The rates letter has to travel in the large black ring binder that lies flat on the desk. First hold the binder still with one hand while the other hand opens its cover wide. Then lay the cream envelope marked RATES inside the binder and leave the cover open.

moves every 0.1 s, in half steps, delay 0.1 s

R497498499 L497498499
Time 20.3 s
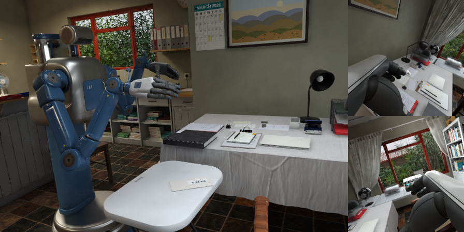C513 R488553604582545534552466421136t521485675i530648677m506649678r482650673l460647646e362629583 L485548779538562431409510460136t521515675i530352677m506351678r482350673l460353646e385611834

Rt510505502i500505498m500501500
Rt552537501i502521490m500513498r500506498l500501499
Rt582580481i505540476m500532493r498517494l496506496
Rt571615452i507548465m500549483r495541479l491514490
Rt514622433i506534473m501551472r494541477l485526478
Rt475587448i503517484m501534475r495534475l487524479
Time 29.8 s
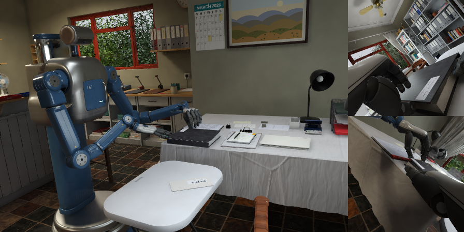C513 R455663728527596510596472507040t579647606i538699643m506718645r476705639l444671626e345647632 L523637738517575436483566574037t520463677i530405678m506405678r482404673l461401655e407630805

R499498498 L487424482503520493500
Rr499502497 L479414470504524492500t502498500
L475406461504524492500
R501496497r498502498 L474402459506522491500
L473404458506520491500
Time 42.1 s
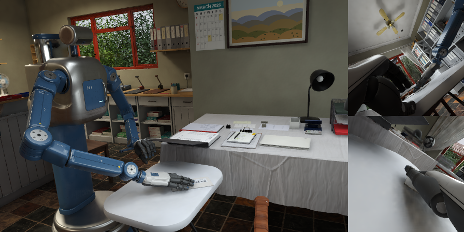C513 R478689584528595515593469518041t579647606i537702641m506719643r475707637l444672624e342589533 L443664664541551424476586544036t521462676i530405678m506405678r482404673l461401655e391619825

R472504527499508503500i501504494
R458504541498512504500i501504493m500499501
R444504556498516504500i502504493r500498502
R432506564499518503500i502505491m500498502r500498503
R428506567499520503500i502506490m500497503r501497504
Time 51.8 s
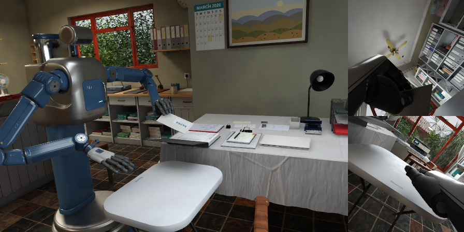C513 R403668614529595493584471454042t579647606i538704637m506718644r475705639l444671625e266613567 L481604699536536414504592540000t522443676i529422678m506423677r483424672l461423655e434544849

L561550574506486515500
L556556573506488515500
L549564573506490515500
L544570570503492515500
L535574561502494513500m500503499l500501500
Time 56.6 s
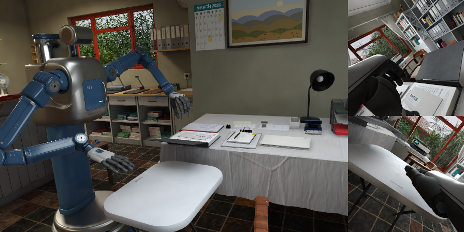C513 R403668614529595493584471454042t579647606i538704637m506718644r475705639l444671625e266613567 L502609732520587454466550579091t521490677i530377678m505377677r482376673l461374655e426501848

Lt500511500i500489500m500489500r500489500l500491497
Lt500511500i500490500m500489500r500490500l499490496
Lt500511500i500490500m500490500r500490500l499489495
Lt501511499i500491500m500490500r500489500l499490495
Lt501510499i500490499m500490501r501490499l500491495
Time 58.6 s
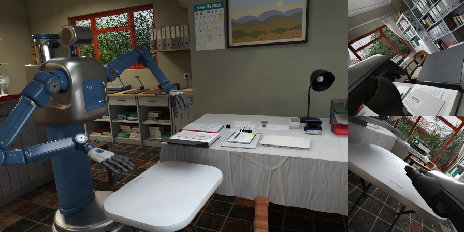C513 R403668614529595493584471454042t579647606i538704637m506718644r475705639l444671625e266613567 L503607732520586454466550579136t522516675i530351677m505351678r483351672l460353646e426500848

done
